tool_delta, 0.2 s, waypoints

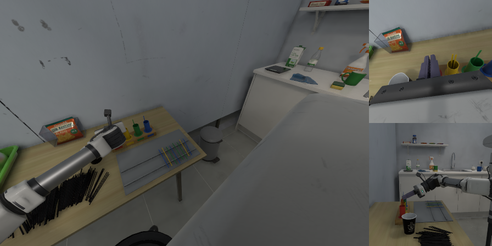R -379 418 464, -56 42 71, 79 0 61, 3. Base. Camera 570, 0 64 77, 100 0 0

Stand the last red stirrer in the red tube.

R499500500500500500515 B500500500
